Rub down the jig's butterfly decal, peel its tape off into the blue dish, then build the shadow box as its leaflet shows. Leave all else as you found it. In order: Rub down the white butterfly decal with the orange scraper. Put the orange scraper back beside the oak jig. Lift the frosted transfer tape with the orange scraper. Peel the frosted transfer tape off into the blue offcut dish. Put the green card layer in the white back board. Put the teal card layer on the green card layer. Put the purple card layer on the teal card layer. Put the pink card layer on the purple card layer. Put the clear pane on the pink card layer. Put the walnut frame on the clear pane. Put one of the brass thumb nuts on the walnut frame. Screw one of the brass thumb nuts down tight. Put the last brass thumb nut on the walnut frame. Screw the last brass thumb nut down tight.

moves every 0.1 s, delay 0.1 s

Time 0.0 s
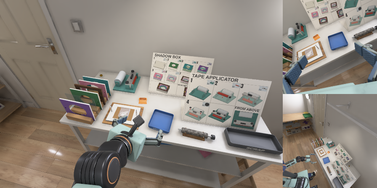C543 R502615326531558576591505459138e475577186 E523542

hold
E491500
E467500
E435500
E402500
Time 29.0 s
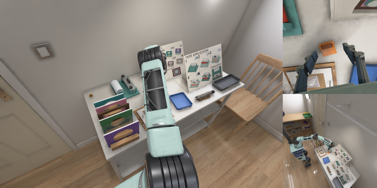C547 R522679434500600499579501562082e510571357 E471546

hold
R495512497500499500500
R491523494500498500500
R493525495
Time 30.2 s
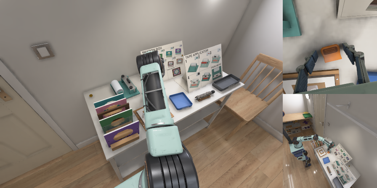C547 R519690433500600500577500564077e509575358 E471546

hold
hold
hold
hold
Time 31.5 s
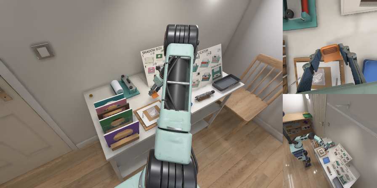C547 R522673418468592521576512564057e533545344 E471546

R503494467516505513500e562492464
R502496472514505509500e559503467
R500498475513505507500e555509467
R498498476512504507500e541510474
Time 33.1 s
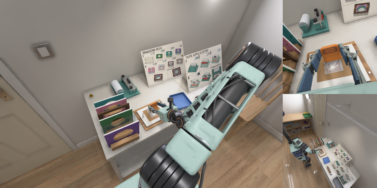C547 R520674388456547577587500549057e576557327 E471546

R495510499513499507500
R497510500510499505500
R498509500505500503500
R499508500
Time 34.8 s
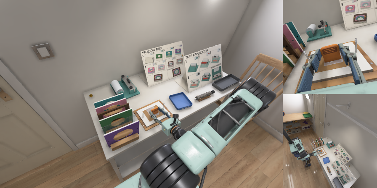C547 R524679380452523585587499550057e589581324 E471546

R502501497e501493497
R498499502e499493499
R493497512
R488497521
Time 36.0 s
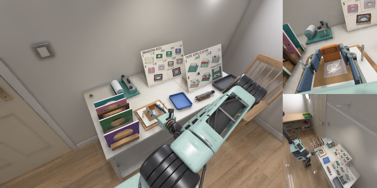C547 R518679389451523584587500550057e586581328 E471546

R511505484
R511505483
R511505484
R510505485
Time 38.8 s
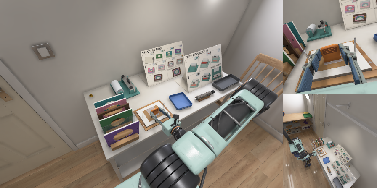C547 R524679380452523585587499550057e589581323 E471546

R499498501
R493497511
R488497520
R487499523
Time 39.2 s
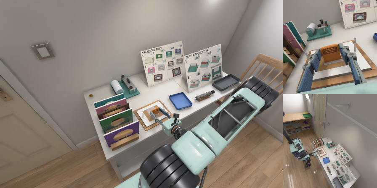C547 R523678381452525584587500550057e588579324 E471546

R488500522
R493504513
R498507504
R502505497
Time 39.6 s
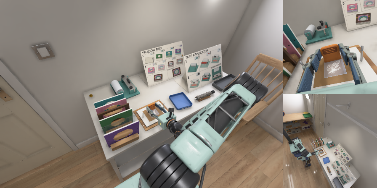C547 R519679389452525584587500550057e585580328 E471546

R504504494
R506504491
R509504487
R511504484
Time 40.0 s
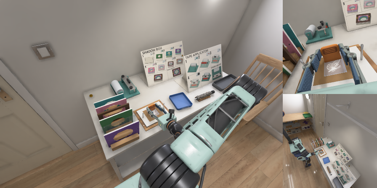C547 R519679388451523584587500550057e586581328 E471546

R511504483
R510504484
R510504485e507497490
R508504489
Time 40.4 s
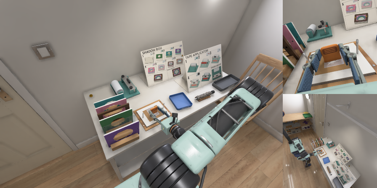C547 R523679382451522584587500550057e588582325 E471546

R506504493
R503501497
R501498502
R495497512
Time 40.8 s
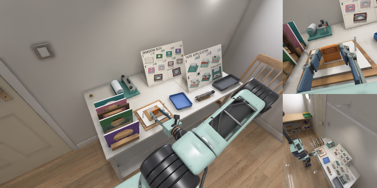C547 R524679379451524584587500550057e590580322 E471546

R489497520
R487499523
R488500521
R493504512
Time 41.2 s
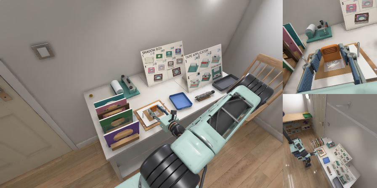C547 R521678386452525584587500550057e586579327 E471546

R498507504
R501505498
R504504495
R506504491
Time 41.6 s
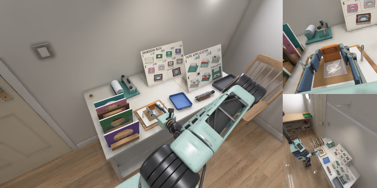C547 R518679389451523584587500550057e585581329 E471546

R509504487
R511504484
R511504483
R511504483
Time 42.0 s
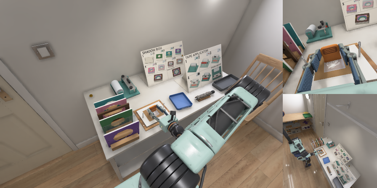C547 R521679385451523584587500550057e587581326 E471546

R510504485
R508504489
R506504493
R503501497
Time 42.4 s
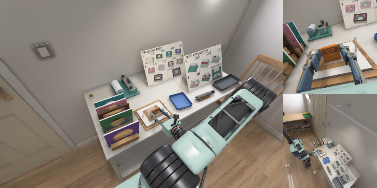C547 R524679379451523584587500550057e589581324 E471546

R500498502
R495497512
R489497520e494497508
R486499523
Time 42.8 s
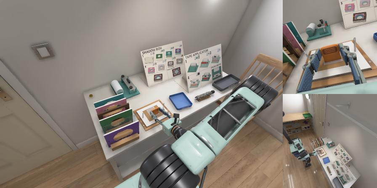C547 R524678381452525584587500550057e588579324 E471546

R488500521
R493504513
R498507504
R502504498
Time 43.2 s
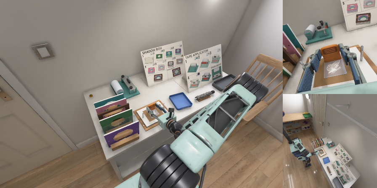C547 R519679389452525584587500550057e585580328 E471546

R504504495
R506504491
R509504486
R510504484
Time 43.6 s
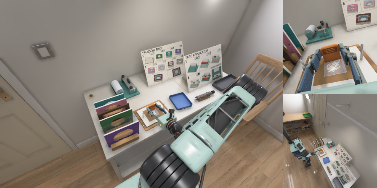C547 R519679388451523584587500550057e586582328 E471546

R510504484
R511504484
R510504485
R508504488
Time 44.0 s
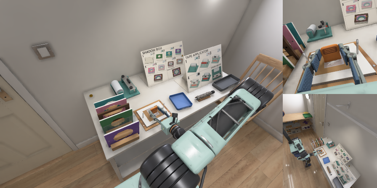C547 R523679382451522584587500550057e589582324 E471546

R506505492
hold
hold
hold
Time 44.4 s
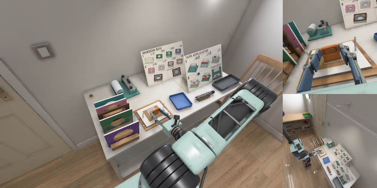C547 R524679379451523584587500550057e590581323 E471546

R502501500
R500498503
R495497512
R489497520
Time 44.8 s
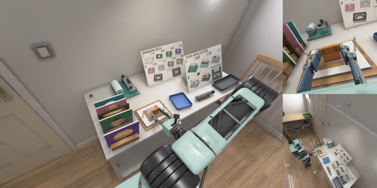C547 R524679380452525584587500550057e589579323 E471546

R487499523
R489500521
R493504513
R497507504
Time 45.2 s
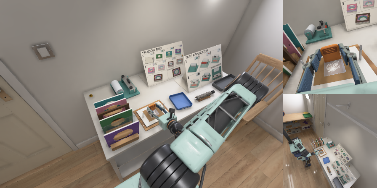C547 R519678389452525584587500550057e585579328 E471546

R501505498
R504504495
R507504491
R509504486e507499491
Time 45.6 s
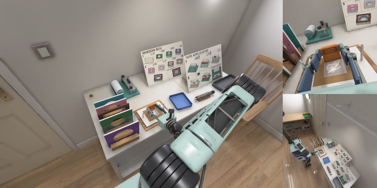C547 R519679388451523584586500550057e585581329 E471546

R510504483
R511504483
R511504484
R510504486
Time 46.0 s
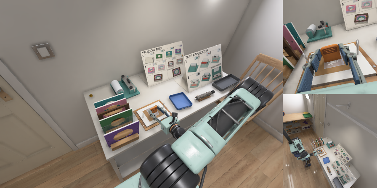C547 R523679382451522584587500550057e588582325 E471546

R508504489
R506504493
R503501497
R500498502
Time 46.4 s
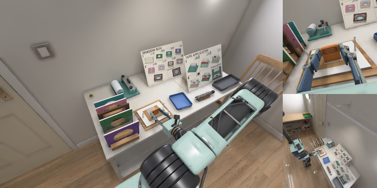C547 R525679379451523584587500550057e590581323 E471546

R495497512
R489497520
R487499523
R488500522
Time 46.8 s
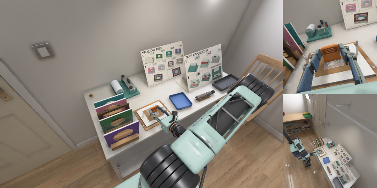C547 R521678384452525584587500550057e587579325 E471546

R492504513
R498507503
R501505498
R504504495
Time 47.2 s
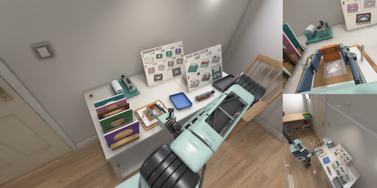C547 R519679389451524584587500550057e584580329 E471546

R507504491
R509504486
R510504484
R511504483
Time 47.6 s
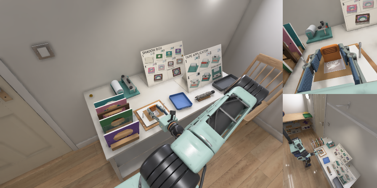C547 R521679386451523584587500550057e586581327 E471546

R511505483
R510505486e507499490
R508504489
R506504492
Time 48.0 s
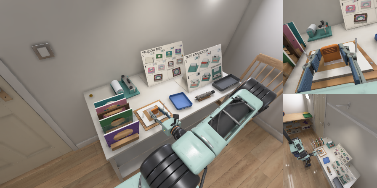C547 R524679380451522584587500550057e589581324 E471546

R504501497
R501498503
R495497512
R488497520
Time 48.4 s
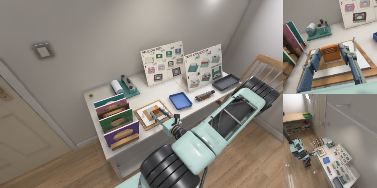C547 R524678380452525584587500550057e589579323 E471546

R487499523
R489500521
R493504513
R497507503
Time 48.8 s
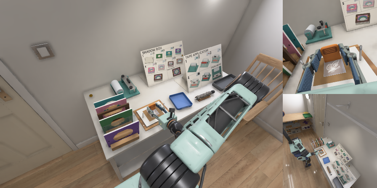C547 R519678389452525584587500550057e585579328 E471546

R501505498
R504504495
R506504491
R509504486
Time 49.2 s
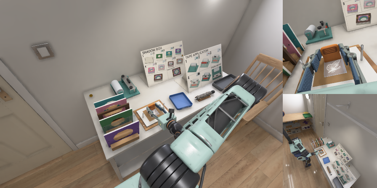C547 R519679388451523584586500550057e585581328 E471546

R511504484
R511504483
R510505484
R510505485
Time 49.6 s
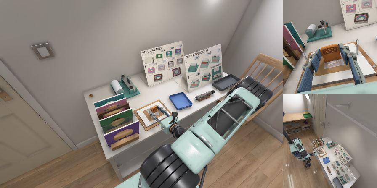C547 R522679382451523584587500550057e588581326 E471546

R509505488
R506504492
R503501498
R500498503
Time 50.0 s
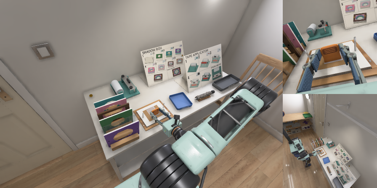C547 R525679379451523584587500550057e589581323 E471546

R495497512
R489497520
R487499523
R488501521
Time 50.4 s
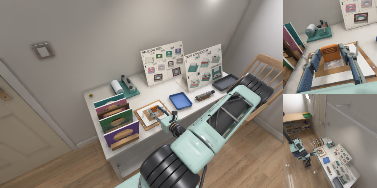C547 R521678385452525584587500550057e587578326 E471546

R493504513
R498506503e502508500
R501504498
R504504494
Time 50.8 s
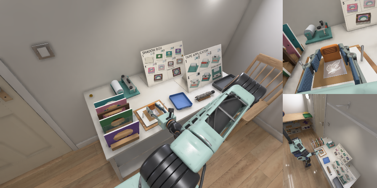C547 R519679390452524584587500550057e585581329 E471546

R506504491
R509504487
R511504484
R511504483
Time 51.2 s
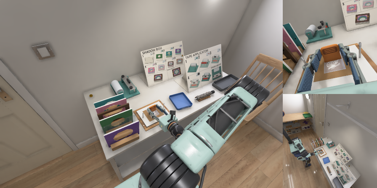C547 R521679386451523584587500550057e586582327 E471546

R510504484
R510505485
R508505489
R506505492
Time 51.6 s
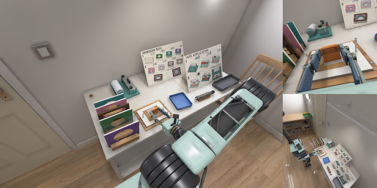C547 R524679380451522584587500550057e589581324 E471546

hold
hold
hold
R503490500
R502476504497499499500
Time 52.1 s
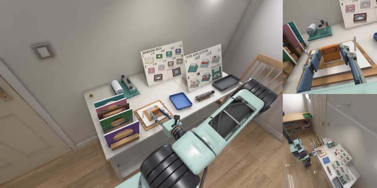C547 R525679379451523584587500550057e589581323 E471546

R501462516494491499500
R502460529489483499500
R501472542483481497500
R500487551479483493500
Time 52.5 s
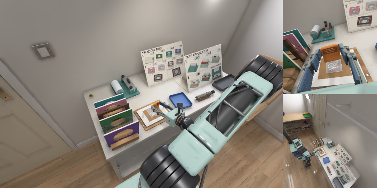C547 R525665385441532574579505561057e580557323 E471546

R499498556476487489500
R498505555476492485500
R496509551477496481500
R494512545478498478500
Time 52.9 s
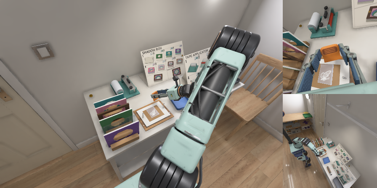C547 R524664408435563542565518574057e556545335 E471546

R493516538480501476500
R492520533482502474500
R492524526484503473500
R493529521486504472500
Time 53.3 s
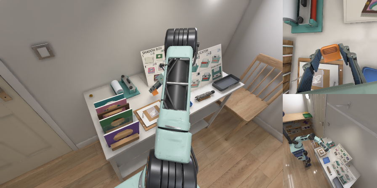C547 R522670425462591516570516570057e526552349 E471546

R493536514490504475500
R494541508493503479500
R498534502496502488500
R500522499499501496519
